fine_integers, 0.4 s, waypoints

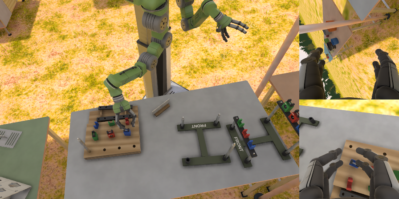R 249 -670 155, 55 -30 -78, -48 -88 0, 34, tips 18 -25 147, 18 25 146, -18 25 147, -18 -25 146. L 406 194 283, 73 26 -63, -66 3 -75, 126, tips 18 74 147, 18 -74 147, -18 -74 147, -18 74 147. Base. Camera 748 -938 1139, -43 39 -81, 76 65 -9
24920,-67017,15477,27273,-7038,9637,3412,1804,-2513,14680,1842,2498,14646,-1842,2477,14670,-1842,-2462,14634,40589,19407,28268,-16973,15597,-5166,12610,1842,7400,14657,1842,-7407,14654,-1842,-7407,14654,-1842,7408,14654,0,0,0

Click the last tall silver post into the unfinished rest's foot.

18605,-76229,15640,23889,-12542,8478,3441,1804,-2521,14679,1842,2526,14653,-1842,2468,14655,-1842,-2470,14634,40598,19417,28260,-16974,15594,-5160,12610,1842,7402,14656,1842,-7410,14652,-1842,-7410,14652,-1842,7410,14652,-3,-7,2
